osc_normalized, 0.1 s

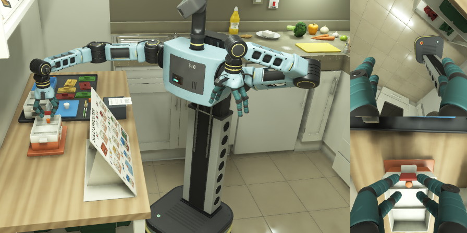R 546 -455 111, 0 0 -100, -77 64 0, 28, tips 19 -23 131, 19 22 131, -19 22 131, -19 -21 131. L 260 309 325, 0 0 -100, -8 -100 0, 112, tips 19 66 131, 19 -66 131, -19 -66 131, -19 66 131. Base. Camera 1303 895 927, -68 -54 -49, -64 77 4

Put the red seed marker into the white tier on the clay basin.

[0.000, 0.000, 0.000, 0.000, 0.000, 0.000, 0.78, 0.000, 0.000, 0.000, 0.000, -0.012, -0.006, 0.000, -0.006, -0.003, 0.000, 0.013, -0.006, 0.000, 0.000, 0.000, 0.000, 0.000, 0.000, -1.00, 0.000, 0.000, 0.000, 0.000, 0.000, 0.000, 0.000, 0.000, 0.000, 0.000, 0.000, 0.000, 0.000, 0.000, 0.000]
